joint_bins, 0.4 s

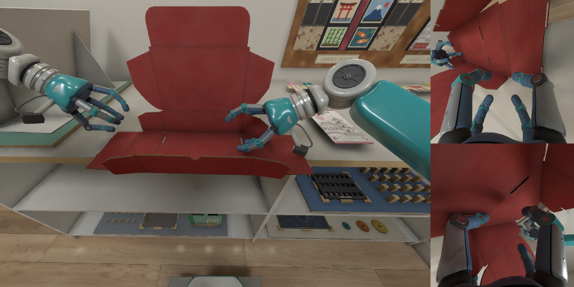R joints 22 19 -21 94 70 -72 -60, 449 -65 842, 10 81 -58, -1 58 81, 75, tips 0 -37 122, 50 0 123, 0 51 123, -57 0 122. L joints 63 67 -87 87 142 -42 -58, 481 256 864, 7 -70 -71, -54 57 -62, 49, tips 0 31 123, 33 0 123, 0 -32 124, -32 0 124. Torso joints 464. Base. Head 0 42. Camera 160 0 1064, 74 0 -67, 0 -100 0

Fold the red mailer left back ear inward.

128 128 128 128 128 128 128 190 128 127 128 129 128 128 128 129 128 127 128 128 101 97 172 66 142 90 151 64 128 124 128 124 128 128 128 133 128 134 128 128 128 128 128 128 128 128
